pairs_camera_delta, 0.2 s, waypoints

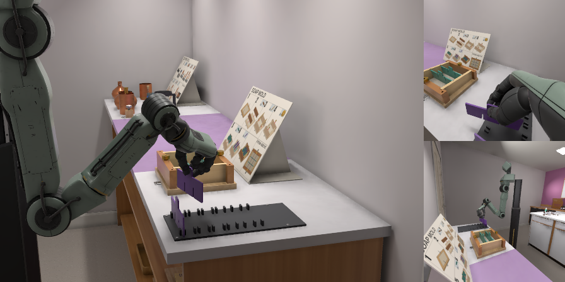R -58 76 1446, -19 74 64, 91 -12 40, 0, tips 20 46 148, 30 63 150, 7 64 149, -13 49 71. Base. Camera 559, -1 -97 -24

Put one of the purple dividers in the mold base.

position x=-1 y=-37 z=+53 rotation rx=+0.1 ry=-13.4 rz=-2.7 thumb thumb_x=+2 thumb_y=+17 thumb_z=-7 index index_x=-2 index_y=-10 index_z=-4 middle middle_x=+0 middle_y=-8 middle_z=-4 ring ring_x=+0 ring_y=+1 ring_z=-3 | base forward=+0 left=+0 turn_left=+0.0
